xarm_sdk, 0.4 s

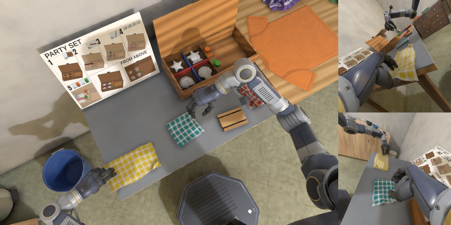R 484 -43 152, -23 29 -93, 32 92 21, 29, tips 15 25 124, 23 69 125, 6 69 125, -10 40 66, -21 39 60. L 451 394 15, 15 -51 -85, -21 82 -53, 29, tips 15 -26 124, 24 -70 125, 6 -70 125, -10 -41 65, -21 -39 59. Base. Camera 303 173 946, 29 -14 -95, -47 -88 -1
right.set_servo_cartesian([483.9, -42.6, 152.4, 167.5, -17.7, 164.8])
right.set_gripper_position(258)
right.move_thumb(15.3, 24.7, 124.0)
right.move_index(23.3, 68.8, 125.2)
right.move_middle(6.1, 69.0, 125.1)
right.move_ring(-9.9, 40.0, 66.0)
right.move_little(-21.2, 38.9, 59.6)
left.set_servo_cartesian([451.1, 394.1, 14.6, -147.9, 0.6, -165.0])
left.set_gripper_position(259)
left.move_thumb(15.1, -25.9, 124.0)
left.move_index(23.6, -70.2, 125.2)
left.move_middle(6.0, -70.0, 124.7)
left.move_ring(-9.7, -40.6, 65.2)
left.move_little(-21.0, -39.4, 58.8)
base.move(0.0, 0.0, 0.0)

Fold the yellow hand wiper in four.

right.set_gripper_position(260)
right.move_thumb(14.6, 25.2, 124.0)
right.move_middle(6.1, 68.6, 125.1)
right.move_ring(-10.0, 40.1, 66.3)
right.move_little(-21.0, 39.4, 59.5)
left.set_servo_cartesian([449.9, 395.0, 28.6, -144.3, 0.5, -164.9])
left.set_gripper_position(197)
left.move_thumb(15.6, -32.2, 123.3)
left.move_index(23.6, -65.9, 124.7)
left.move_middle(6.0, -66.9, 124.4)
left.move_ring(-9.7, -40.3, 64.8)
left.move_little(-21.2, -39.6, 58.6)
base.move(0.0, 0.1, 0.0)
